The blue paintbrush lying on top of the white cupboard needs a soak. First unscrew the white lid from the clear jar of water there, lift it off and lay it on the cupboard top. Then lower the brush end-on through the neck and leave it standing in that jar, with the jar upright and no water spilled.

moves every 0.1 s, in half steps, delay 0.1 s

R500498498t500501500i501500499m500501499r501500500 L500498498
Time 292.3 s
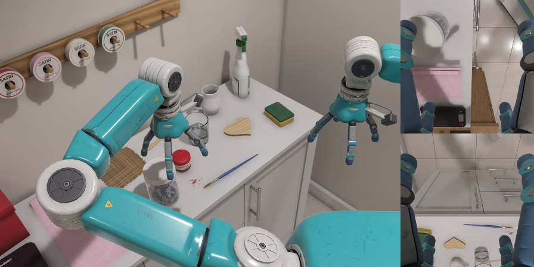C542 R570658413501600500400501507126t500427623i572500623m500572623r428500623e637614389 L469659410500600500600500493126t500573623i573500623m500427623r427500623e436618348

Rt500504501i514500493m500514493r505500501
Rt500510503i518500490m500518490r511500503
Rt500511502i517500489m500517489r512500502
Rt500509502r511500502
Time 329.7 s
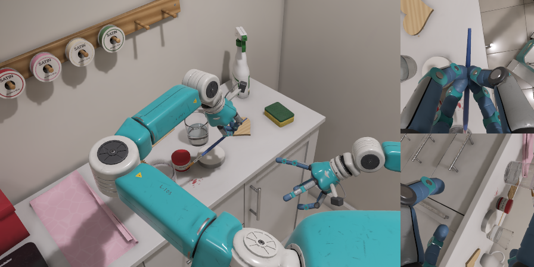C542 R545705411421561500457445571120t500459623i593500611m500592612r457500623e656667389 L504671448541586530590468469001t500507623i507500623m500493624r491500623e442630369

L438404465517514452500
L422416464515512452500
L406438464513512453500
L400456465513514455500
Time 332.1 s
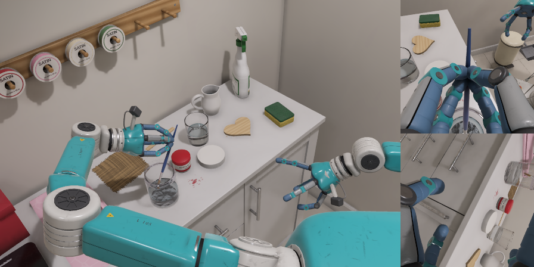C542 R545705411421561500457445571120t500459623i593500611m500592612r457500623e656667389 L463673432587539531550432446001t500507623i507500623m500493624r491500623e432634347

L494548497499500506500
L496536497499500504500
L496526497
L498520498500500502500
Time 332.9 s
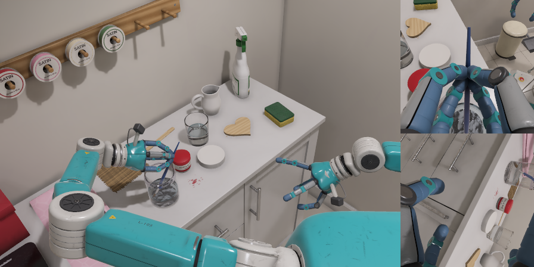C542 R545705411421561500457445571120t500459623i593500611m500592612r457500623e656667389 L462684432585542531552434446000t500507623i507500623m500494624r492500623e432639348

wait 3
L500496498
hold
L500496500
hold
hold
Lt500493495i489500493m500512492r511500493
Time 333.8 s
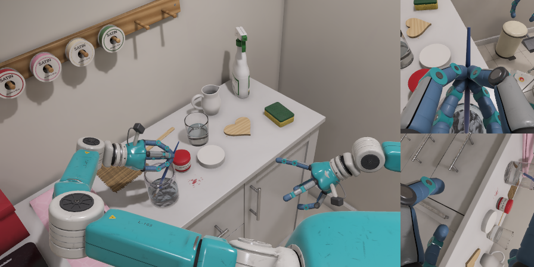C542 R545705411421561500457445571120t500459623i593500611m500592612r457500623e656667389 L462684432585542531552434446000t500507623i507500623m500494624r492500623e432639348

Lt500503498i500500497m500501497r501500497
Lt500513500i512500500m500487500r489500500
Lt500516501i517500501m500483500r485500500
Lm500483501r485500501
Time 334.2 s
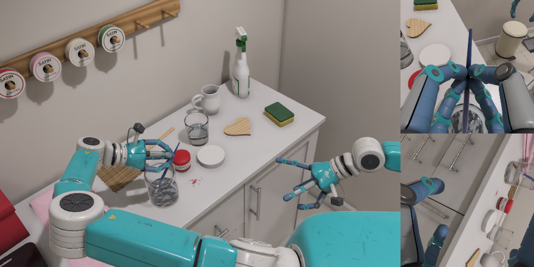C542 R545705411421561500457445571120t500459623i593500611m500592612r457500623e656667389 L462684432585542531552434446019t500518623i515500622m500485623r484500622e432639349

Lm500490501r491500501
Lm500496500
Lt500501500r499500500
L495494495
L487490492
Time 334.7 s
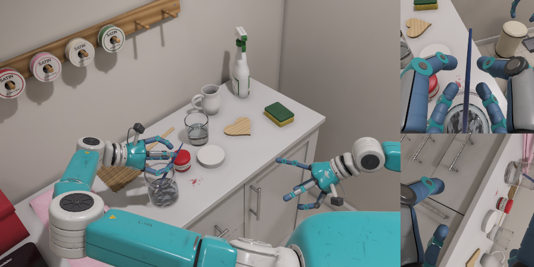C542 R545705411421561500457445571120t500459623i593500611m500592612r457500623e656667389 L462684432585542530552434446035t500524623i524500623m500476623r476500623e432638348

L475482490
L464472487
L456462483
L450454481
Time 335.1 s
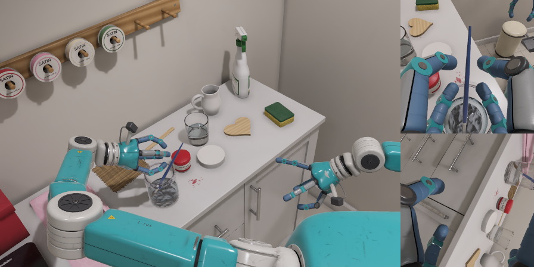C542 R545705411421561500457445571120t500459623i593500611m500592612r457500623e656667389 L455680429585542531552434446035t500524623i524500623m500476623r476500623e431636347

L452448483
L462450486
L471458488
L477468491
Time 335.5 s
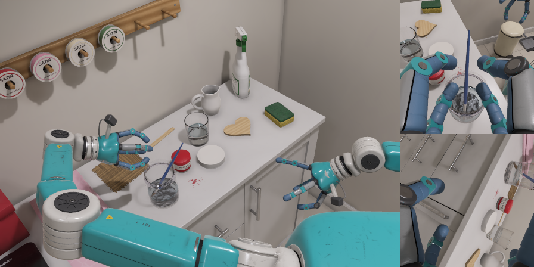C542 R545705411421561500457445571120t500459623i593500611m500592612r457500623e656667389 L446669426585542531552434446035t500524623i524500623m500476623r476500623e431633345

L487478494
L496490497
hold
hold
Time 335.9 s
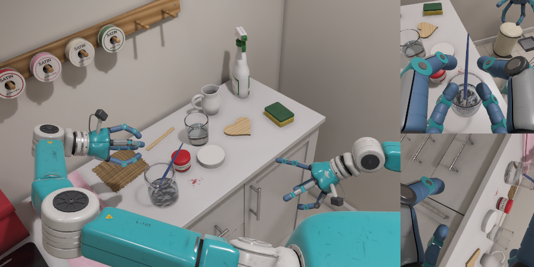C542 R545705411421561500457445571120t500459623i593500611m500592612r457500623e656667389 L444666425585542531552434446035t500524623i524500623m500476623r476500623e431633345

hold
hold
hold
hold
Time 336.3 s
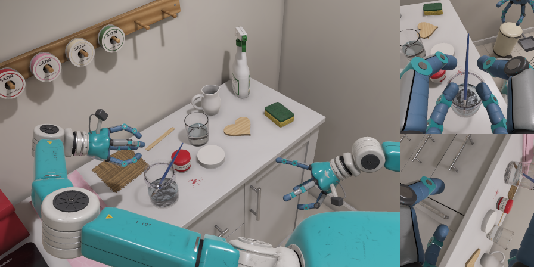C542 R545705411421561500457445571120t500459623i593500611m500592612r457500623e656667389 L444666425585542531552434446035t500524623i524500623m500476623r476500623e431633346

hold
hold
hold
hold
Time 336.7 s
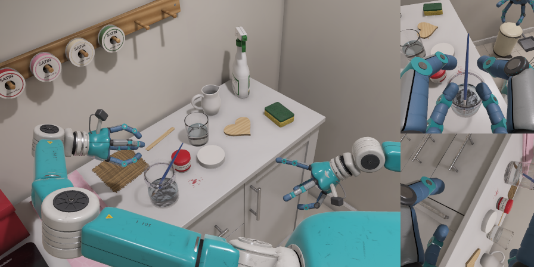C542 R545705411421561500457445571120t500459623i593500611m500592612r457500623e656667389 L444666425585542531552434446035t500524623i524500623m500476623r476500623e431633346

done
